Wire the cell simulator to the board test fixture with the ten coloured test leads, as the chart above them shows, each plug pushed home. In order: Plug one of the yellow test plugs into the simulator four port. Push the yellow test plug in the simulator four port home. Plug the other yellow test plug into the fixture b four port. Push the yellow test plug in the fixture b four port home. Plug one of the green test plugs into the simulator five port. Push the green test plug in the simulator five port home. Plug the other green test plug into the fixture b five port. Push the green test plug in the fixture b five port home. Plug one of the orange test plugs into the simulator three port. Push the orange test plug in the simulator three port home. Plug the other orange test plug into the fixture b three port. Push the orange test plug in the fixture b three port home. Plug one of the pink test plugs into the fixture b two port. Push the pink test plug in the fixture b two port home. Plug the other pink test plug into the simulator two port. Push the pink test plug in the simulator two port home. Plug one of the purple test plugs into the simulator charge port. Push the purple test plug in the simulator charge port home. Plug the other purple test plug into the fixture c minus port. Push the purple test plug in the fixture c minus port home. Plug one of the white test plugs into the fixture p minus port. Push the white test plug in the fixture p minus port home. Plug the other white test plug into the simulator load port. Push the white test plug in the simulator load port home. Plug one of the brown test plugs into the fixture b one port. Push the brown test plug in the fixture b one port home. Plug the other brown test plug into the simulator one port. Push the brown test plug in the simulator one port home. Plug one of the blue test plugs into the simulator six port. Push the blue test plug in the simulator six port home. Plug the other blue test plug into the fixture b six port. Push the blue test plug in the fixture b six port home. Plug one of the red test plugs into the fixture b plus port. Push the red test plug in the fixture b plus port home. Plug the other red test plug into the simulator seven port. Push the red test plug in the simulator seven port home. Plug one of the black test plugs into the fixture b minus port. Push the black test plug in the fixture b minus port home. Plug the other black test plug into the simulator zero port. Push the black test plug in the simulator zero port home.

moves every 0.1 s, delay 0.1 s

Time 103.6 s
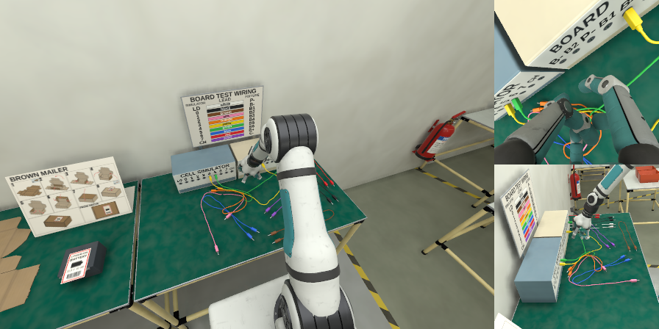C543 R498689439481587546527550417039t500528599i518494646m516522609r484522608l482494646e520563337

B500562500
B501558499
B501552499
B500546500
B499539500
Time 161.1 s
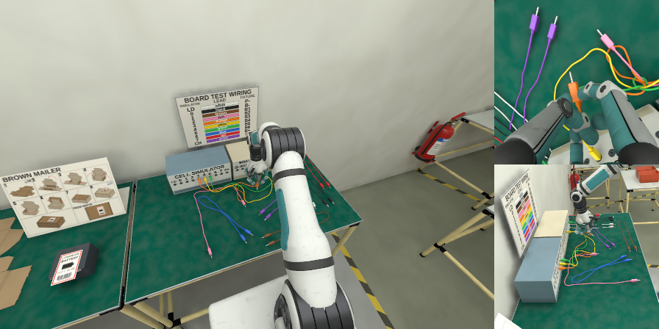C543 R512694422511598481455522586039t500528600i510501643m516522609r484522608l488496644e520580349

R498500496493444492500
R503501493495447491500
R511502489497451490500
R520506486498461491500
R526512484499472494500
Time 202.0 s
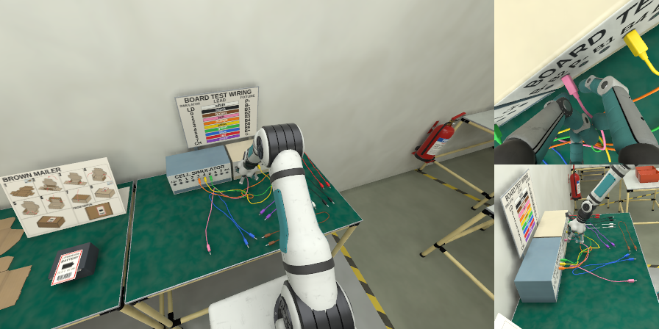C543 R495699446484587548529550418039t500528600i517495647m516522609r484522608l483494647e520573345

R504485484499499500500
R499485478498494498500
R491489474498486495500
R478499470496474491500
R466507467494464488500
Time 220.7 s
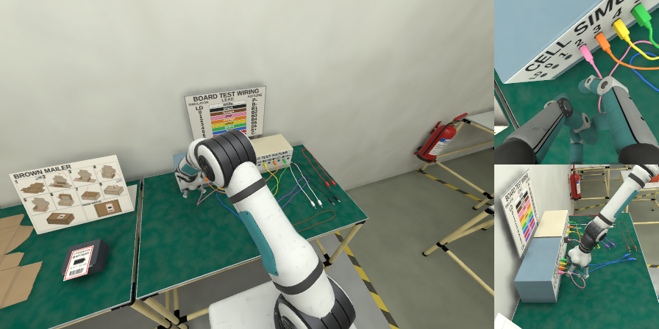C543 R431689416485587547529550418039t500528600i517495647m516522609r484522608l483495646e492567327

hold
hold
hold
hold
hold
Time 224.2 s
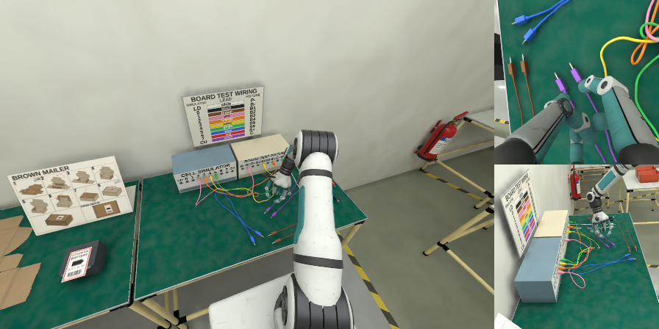C543 R532705404467587463558549565039t500528600i517495647m516522609r484522608l483494646e543583351

R499504497500500500500
hold
hold
hold
hold
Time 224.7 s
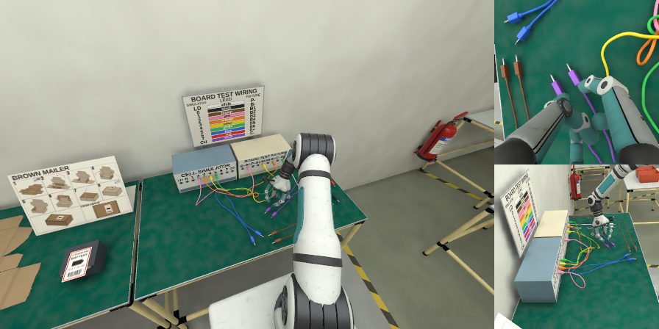C543 R532709403467587463558550564039t500528600i517495647m516522609r484522608l483494646e544585352

hold
hold
R499499499
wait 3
R499500497
R498503496
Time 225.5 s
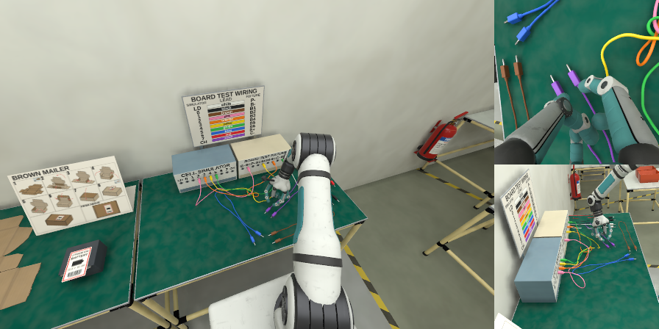C543 R531709403467587463558550564039t500528600i517495647m516522609r484522608l483494646e544585352

R495508494
R493513492500501500500
R494514493
R498514496
R500510498
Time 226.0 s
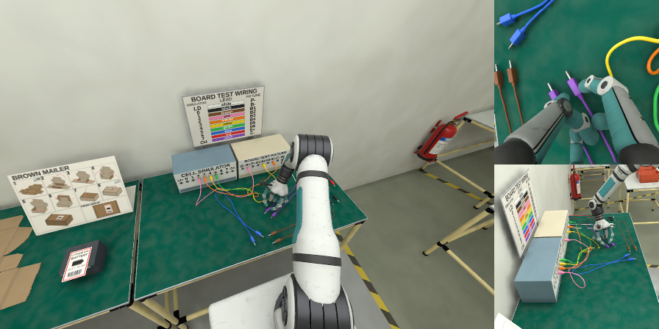C543 R529716400466587463559550564039t500528600i517495647m516522609r484522608l483494646e543588354

R500505499
hold
hold
hold
Ri489503495l510503496
Ri487504493l513504493
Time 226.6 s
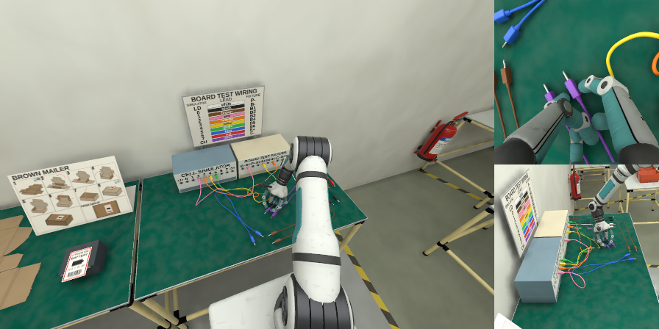C543 R529717400466587463559550564039t500528600i517495647m516522609r484522608l483495646e543589354

Ri487504493l513504493
Ri488504492l512503492
Ri487502492l513502492
hold
Ri488501493l512501493
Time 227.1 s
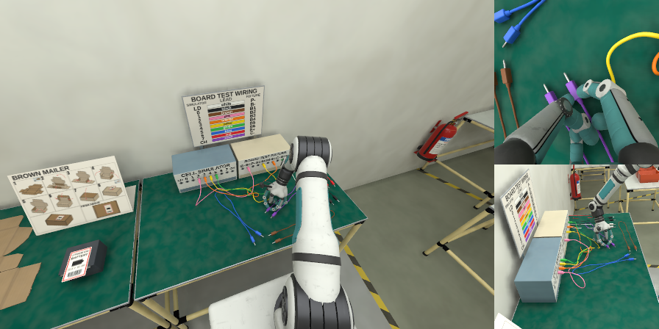C543 R529717400466587463559550564039t500528600i511498644m516522609r484522608l488498644e543588354

hold
hold
R500496499
R500491499
R500476499501501499500
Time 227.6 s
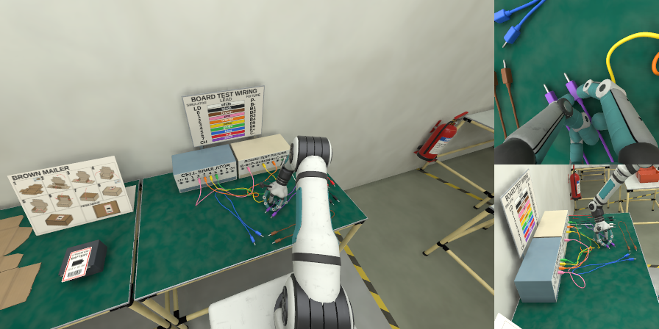C543 R529716400466587463559550564039t500528600i511498644m516522609r484522608l488498644e543587353

R498463500502503498500
R492456502504511495500
R486458505505521493500
R478469509504533492500
R473483512501541492500
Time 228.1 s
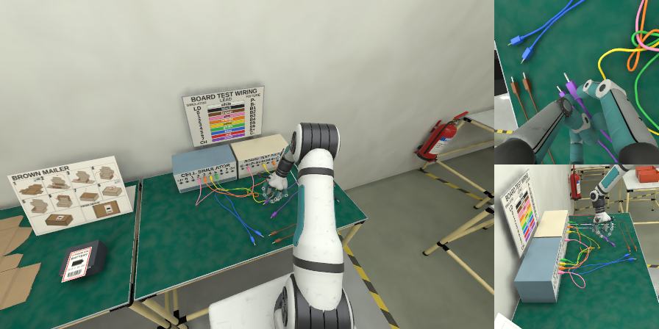C543 R524697403467592477576540551039t500528600i511498644m516522609r484522608l488498644e539568343

R470493514499545494500
R469497515498547497500
R468499514498548500500
R468499514499548501500
R467499514500548503500
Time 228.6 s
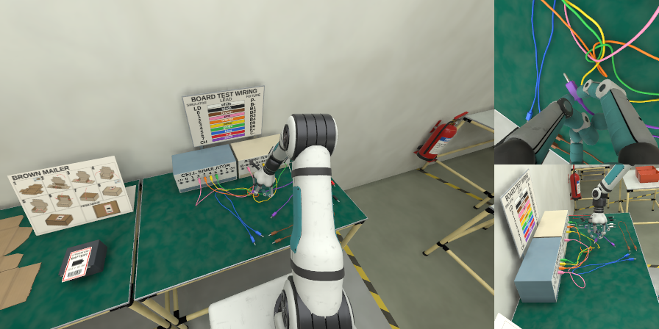C543 R507695411466594504590534472039t500528600i511498644m516522609r484522608l488498644e531562338

R467499515501548506500
R467501517504546508500
R468503520507542507500
R473505524507532505500
R479506526506520504500
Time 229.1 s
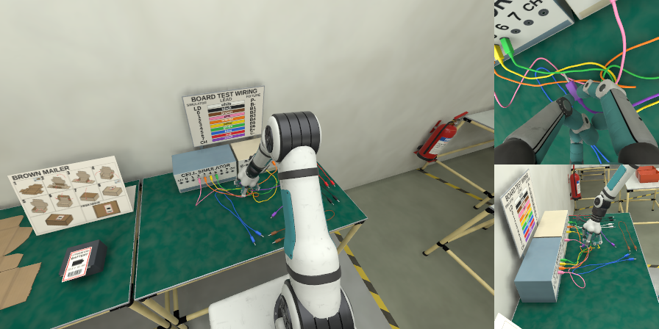C543 R489696422472589537536545418039t500528600i511498644m516522609r484522608l488498644e520562336

R486506525504510502500
R492505521502503501500
R496503514
R499500507
R500499502
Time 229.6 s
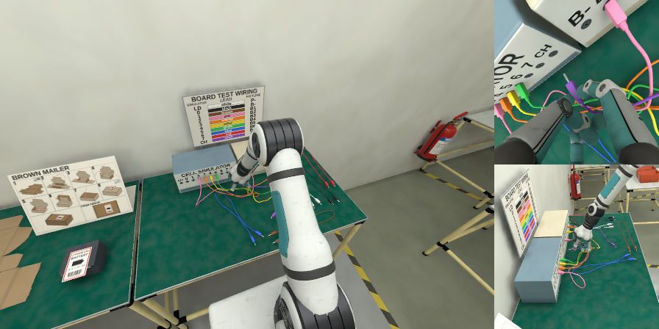C543 R484699433475586544523549416039t500528600i511498644m516522609r484522608l488498644e517568340

hold
hold
hold
hold
hold
R502499500
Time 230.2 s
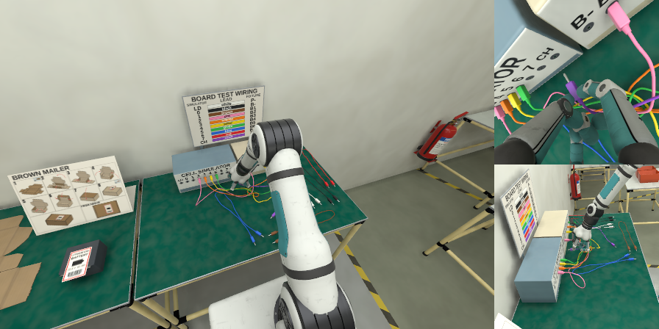C543 R483699434475586544524550416039t500528600i511498644m516522609r484522608l488498644e516568341

hold
hold
hold
R500500499501502500500
R500500501502503501500
R498500505502502501500
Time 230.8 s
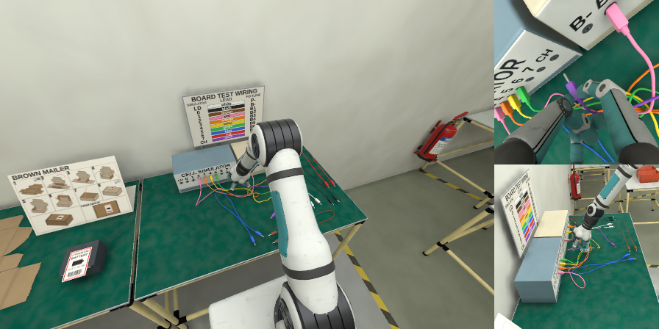C543 R483699434476585546522551417039t500528600i511498644m516522609r484522608l488498644e516569341

R496500510502502501500
R495499514
R495499515
R496498514
R496498512
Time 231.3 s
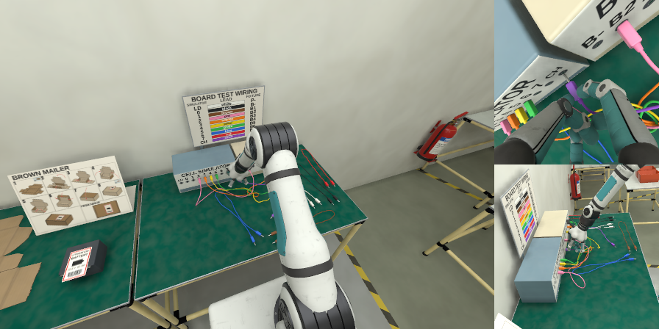C543 R481699442476585547520552417039t500528600i511499644m516522609r484522608l488499643e515573343

R498498508
R499498506
R500500503
R500500501
R500500500
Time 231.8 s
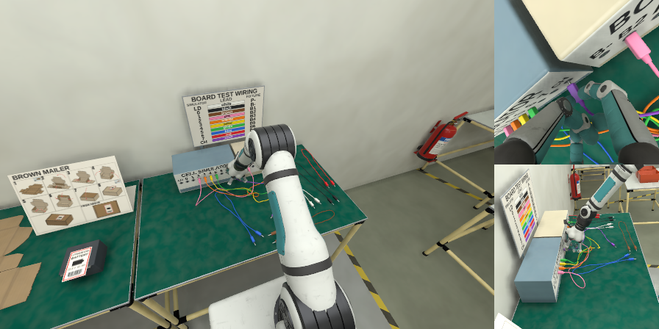C543 R480699444476585547520552417039t500528600i511501643m516522609r484522608l489501643e514574345

R501500498
R501499498
hold
hold
Ri506498500l494498500
hold
